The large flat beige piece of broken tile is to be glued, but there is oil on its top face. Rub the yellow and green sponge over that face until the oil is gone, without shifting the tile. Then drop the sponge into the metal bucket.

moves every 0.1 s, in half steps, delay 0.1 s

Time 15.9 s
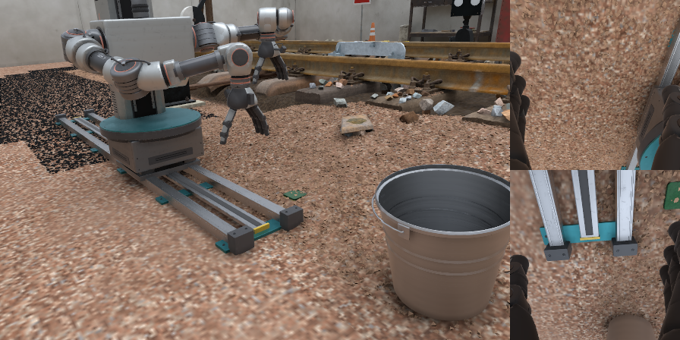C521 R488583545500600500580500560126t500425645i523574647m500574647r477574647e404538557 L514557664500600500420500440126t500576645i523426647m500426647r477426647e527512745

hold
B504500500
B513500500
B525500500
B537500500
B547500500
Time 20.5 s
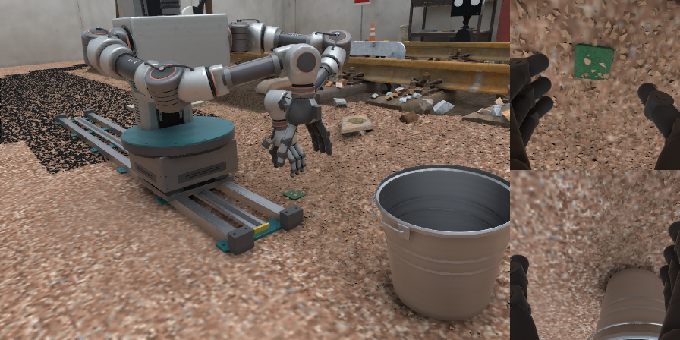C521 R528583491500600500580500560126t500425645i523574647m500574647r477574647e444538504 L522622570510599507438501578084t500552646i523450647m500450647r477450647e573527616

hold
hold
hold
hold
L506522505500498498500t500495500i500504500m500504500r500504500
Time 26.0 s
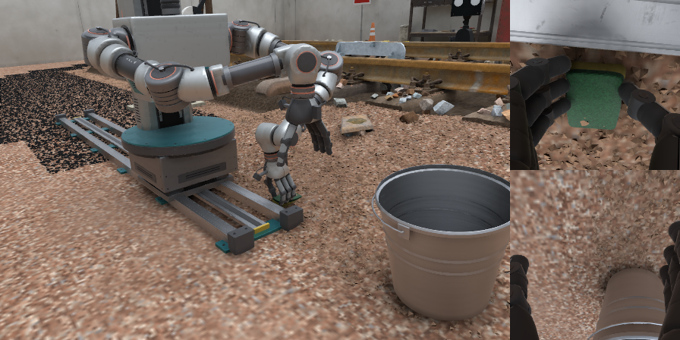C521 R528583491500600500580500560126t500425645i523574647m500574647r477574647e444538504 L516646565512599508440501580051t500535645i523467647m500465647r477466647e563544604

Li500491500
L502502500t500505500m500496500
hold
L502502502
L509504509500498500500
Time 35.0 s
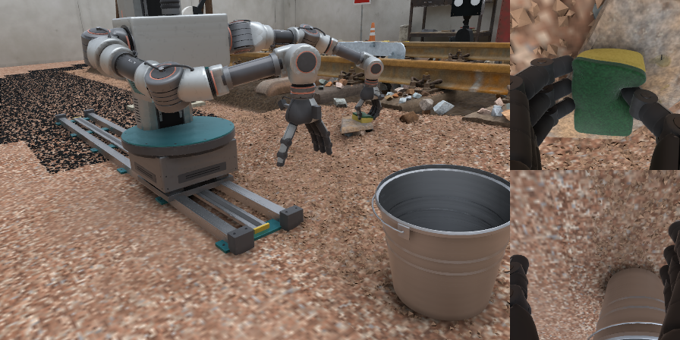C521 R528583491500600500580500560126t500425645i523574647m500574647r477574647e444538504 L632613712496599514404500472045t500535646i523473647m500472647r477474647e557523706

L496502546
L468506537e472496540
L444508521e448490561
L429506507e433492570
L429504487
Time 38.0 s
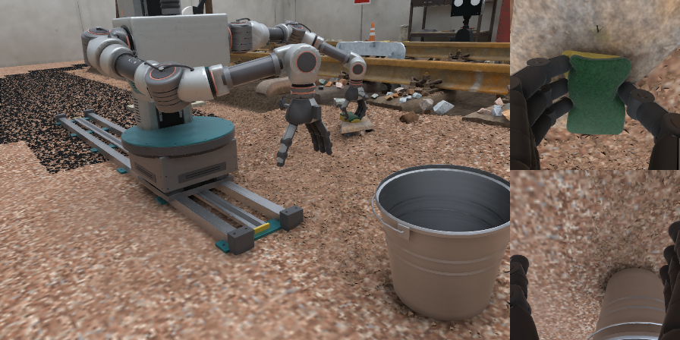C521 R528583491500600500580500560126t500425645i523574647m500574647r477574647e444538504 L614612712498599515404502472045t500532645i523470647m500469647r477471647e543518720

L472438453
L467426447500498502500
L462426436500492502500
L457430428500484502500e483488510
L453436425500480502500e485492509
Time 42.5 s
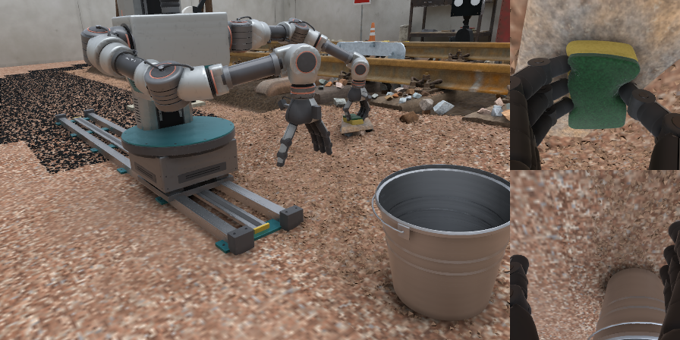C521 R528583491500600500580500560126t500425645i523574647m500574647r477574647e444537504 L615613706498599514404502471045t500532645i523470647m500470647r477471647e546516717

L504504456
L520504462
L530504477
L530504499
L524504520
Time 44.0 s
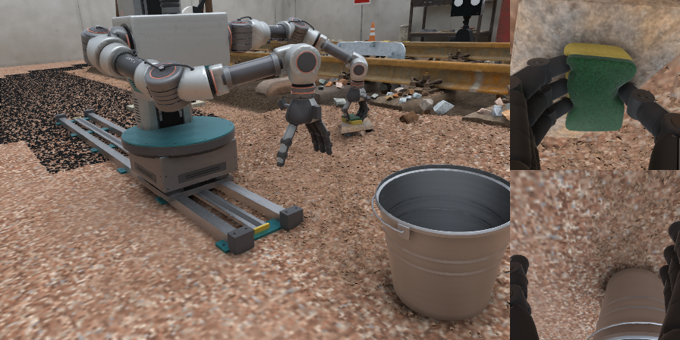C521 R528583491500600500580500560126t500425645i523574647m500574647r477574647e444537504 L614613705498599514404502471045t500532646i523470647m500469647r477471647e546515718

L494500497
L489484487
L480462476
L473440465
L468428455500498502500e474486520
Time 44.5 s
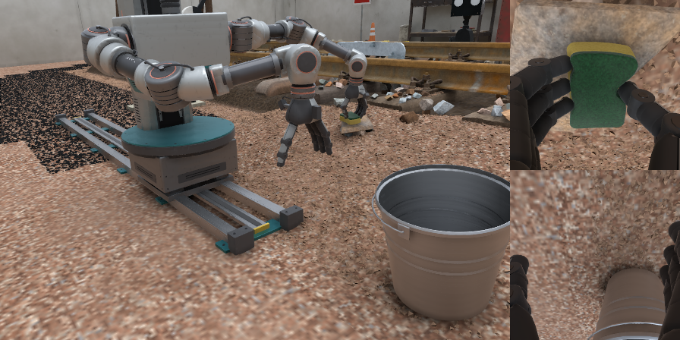C521 R528583491500600500580500560126t500425645i523574647m500574647r477574647e444537504 L611607701498599514404502471044t500532646i523471647m500470647r477472647e544513720

L461426446500492502500e474488518
L458430440500486502500e479488514
L454436435500482502500e489492507
L452440431500480502500e491492505
L452440431500480502500e496492502
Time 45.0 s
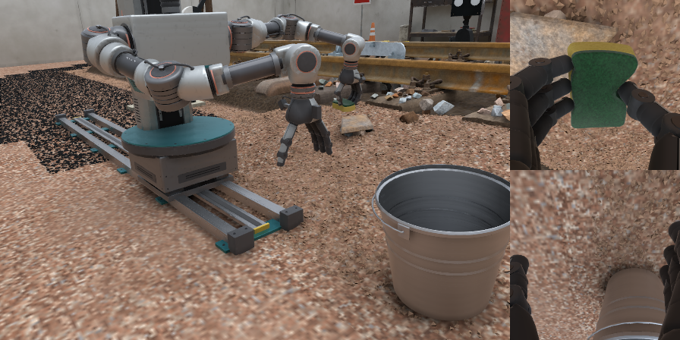C521 R528582491500600500580500560126t500425645i523574647m500574647r477574647e444537504 L599588685496599514408502461044t500532646i523471647m500471647r477472647e537510724

L452440431500480502500e502496498
L452440431500480502500e509500495
L452444433500480502500
L459452442500482502500
L468462455500486502500
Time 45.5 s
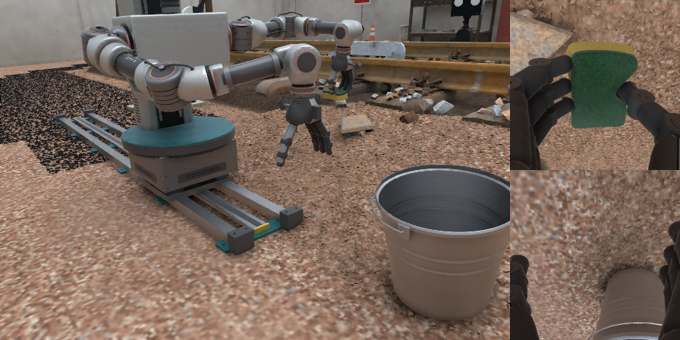C521 R528583491500600500580500560126t500425645i523574647m500574647r477574647e444537504 L586571666494599514417502445044t500532646i523472647m500471647r477472647e538508724

L482480474
L495494491
hold
hold
hold
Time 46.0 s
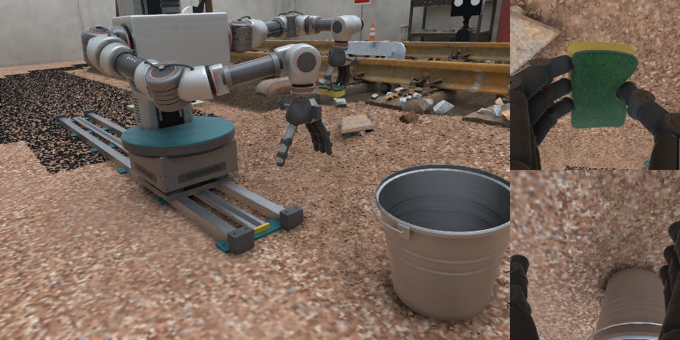C521 R528583491500600500580500560126t500425645i523574647m500574647r477574647e444537504 L582568662492599513419502441044t500532646i523472647m500471647r477472647e540508723

B502500495
B507500486
B513501476
B518501467
B523500459
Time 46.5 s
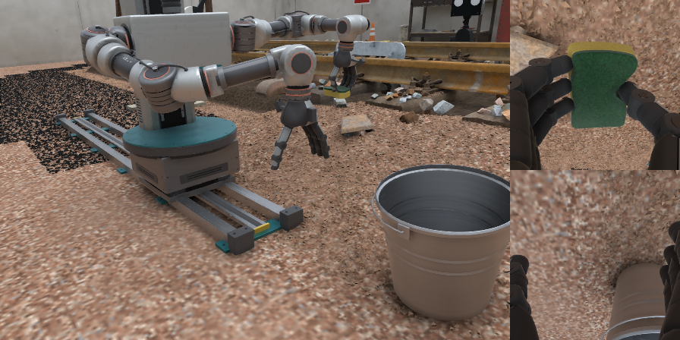C521 R523583483500600500583500555126t500425645i523574647m500574647r477574647e441537501 L587568650493599513416501445044t500532646i523472647m500471647r477472647e545508716

B528502451
B532504444
B536505437
B539508431
B541511427
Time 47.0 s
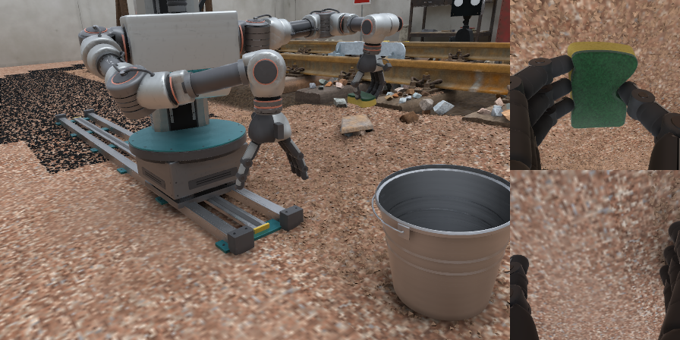C521 R502583451500600500593500536126t500425645i523574647m500574647r477574647e426537487 L600567601496599515407501464044t500532646i523472647m500471647r477472647e572508676

B543513425
B544516423
B543519421
L500500500498498500500 B541522422
B539524424
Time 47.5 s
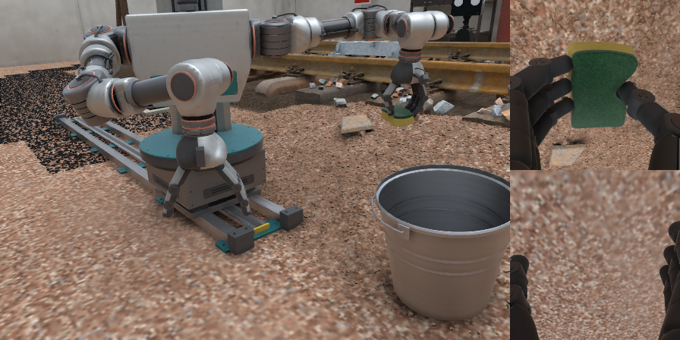C521 R469583418500600500600500507126t500425645i523574647m500574647r477574647e407537474 L607568532500599515400501493044t500532646i523472647m500471647r477472647e601508613

B536524426
B532525430
B528525436
B524523442
B520521448
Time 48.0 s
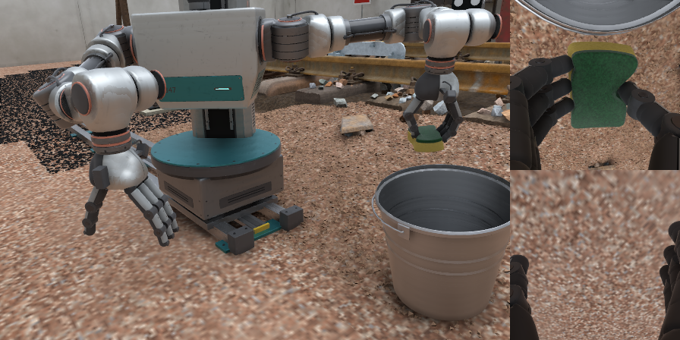C521 R438583400500600500598500480126t500425645i523574647m500574647r477574647e392537471 L601568473504599514402501520044t500532646i523472647m500471647r477472647e617508551

B516518456
B512515465
B508512473
B505508483
B502503492
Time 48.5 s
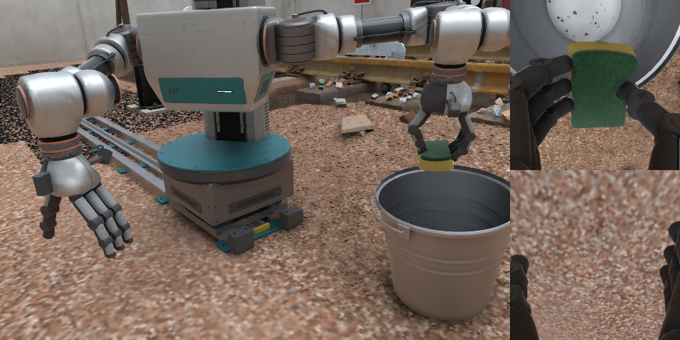C521 R421583397500600500594500466126t500425645i523574647m500574647r477574647e385537474 L593568446506599513406501534044t500532646i523472647m500471647r477472647e620508517

hold
hold
hold
hold
L505518494
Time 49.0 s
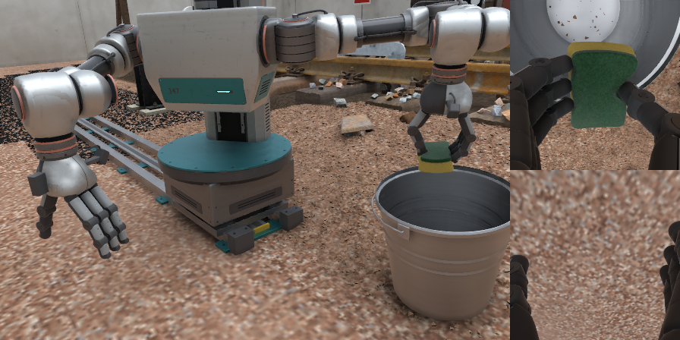C521 R420583397500600500594500466126t500425645i523574647m500574647r477574647e385537474 L593568445506599513406501534044t500532646i523472647m500471647r477472647e620508514

L509538489
L513556485
L518566484
L518570482
L516568481
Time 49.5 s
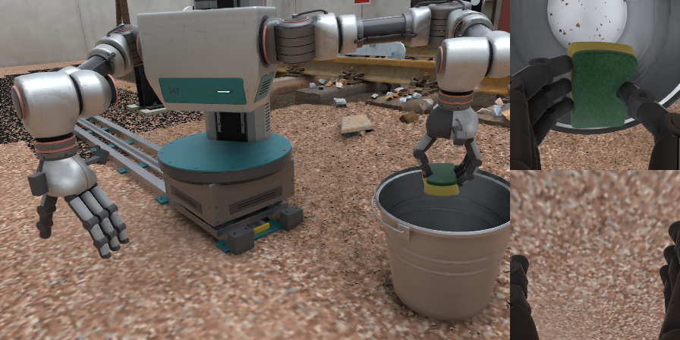C521 R420583397500600500594500466126t500425645i523574647m500574647r477574647e385537474 L596581441506599514406501534044t500532646i523472647m500471647r477472647e620508511

L514558483e500512482
L511544489
L507522495
L502506498
hold
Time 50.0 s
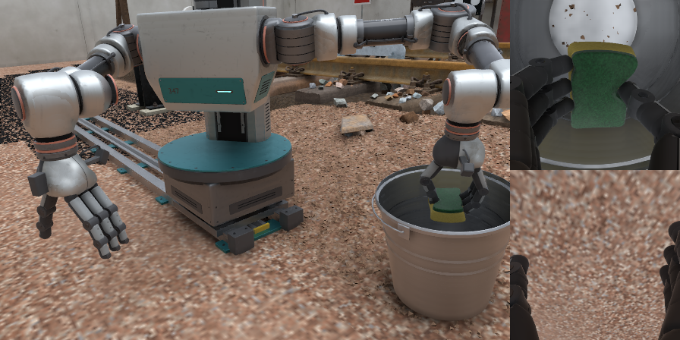C521 R420583397500600500594500466126t500425645i523574647m500574647r477574647e385537474 L599593438506599513406501534044t500532646i523472647m500471647r477472647e620510505

hold
L500498500t500499500i500500499m500499500r500499500
L500496500t500509501i500489501m500489501r500489501
L500494500t500521500i500477500m500478500r500477500
L500492500t500523499i500476499m500477499r500475499
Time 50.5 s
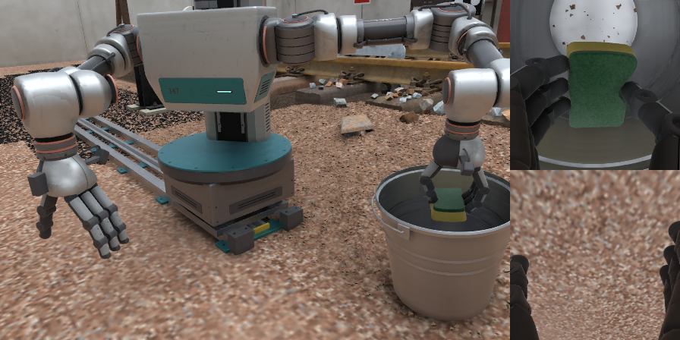C521 R420583397500600500594500466126t500425645i523574647m500574647r477574647e385537474 L599593438506599513406501534054t500537646i523465648m500465648r477466648e620510505

L500490500t500519498i500482499
L500484500t500510498i500491499
L500470500t500504499
L500454500r500499500
L500434500
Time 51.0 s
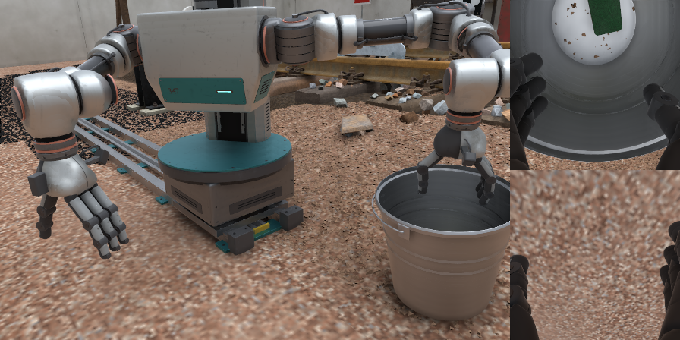C521 R420583397500600500594500466126t500425645i523574647m500574647r477574647e385537474 L599587438506599513406501534093t500556645i523444647m500445646r477445646e620510507

L500420500e501498512
L498412500e501500510
L498412498e500502500
L500424500
L500442500
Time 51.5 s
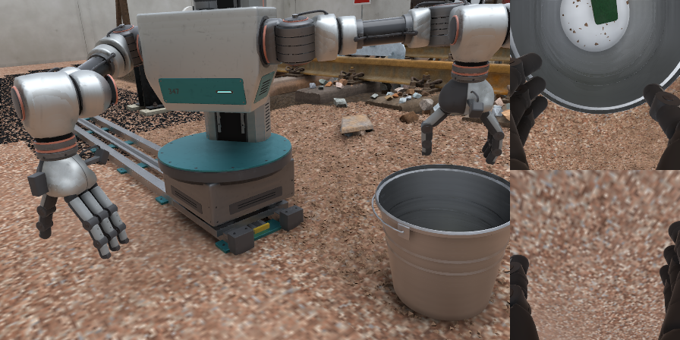C521 R420583397500600500594500466126t500425645i523574647m500574647r477574647e385537474 L599564438506599513406501534094t500557645i523444647m500445646r477444647e620509510

L500468500
L500490500
hold
hold
hold
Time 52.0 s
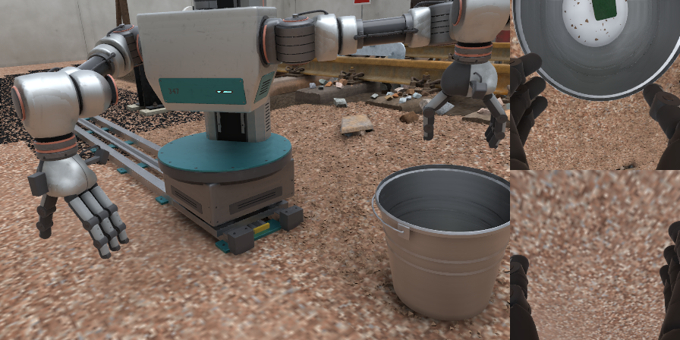C521 R420583397500600500594500466126t500425645i523574647m500574647r477574647e385537474 L599558438506599513406501534094t500557645i523444647m500445646r477444647e620508509

hold
hold
hold
hold
hold
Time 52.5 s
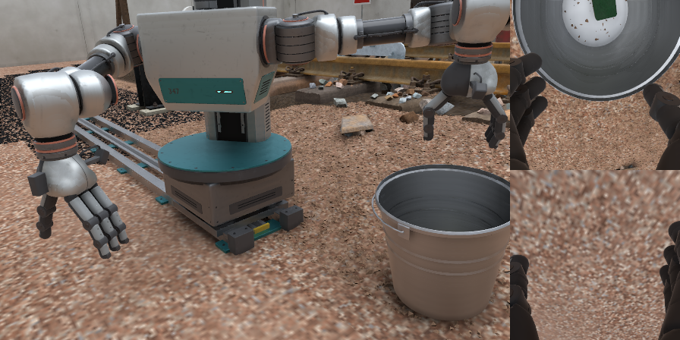C521 R420583397500600500594500466126t500425645i523574647m500574647r477574647e385537474 L599558438506599513406501534094t500557645i523444647m500445646r477444647e620508509

hold
hold
hold
hold
hold
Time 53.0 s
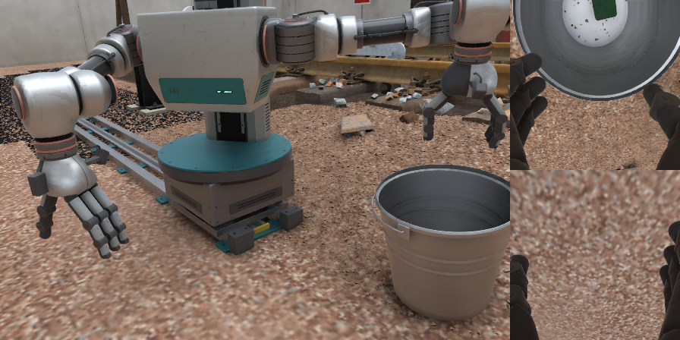C521 R420583397500600500594500466126t500425645i523574647m500574647r477574647e385537474 L599558438506599513406501534094t500557645i523444647m500445646r477444647e620508509

hold
hold
hold
hold
hold
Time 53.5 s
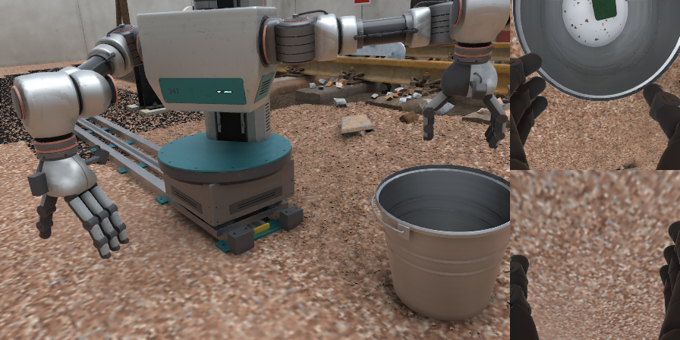C521 R420583397500600500594500466126t500425645i523574647m500574647r477574647e385537474 L599558438506599513406501534094t500557645i523444647m500445646r477444647e620508509

done
